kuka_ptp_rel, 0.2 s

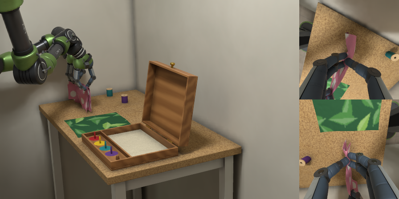R joints -50 15 92 -30 -80 -131, 454 139 119, 0 0 -100, -100 1 0, 0, tips 0 -8 143, 12 5 145, -12 3 145. L joints 6 -8 119 -10 -72 -166, 463 277 118, -1 0 -100, 94 34 -1, 0, tips 0 -1 140, 12 -13 146, -12 -14 145. Torso joints 693. Base. Camera -207 -1910 674, 41 87 -28, 90 -44 -4

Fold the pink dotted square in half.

R: PTP_REL {A1 2.14, A2 2.18, A3 -5.66, A4 0.48, A5 4.06, A6 -0.08}
L: PTP_REL {A1 -0.33, A2 2.92, A3 -5.64, A4 -0.38, A5 2.84, A6 0.92}
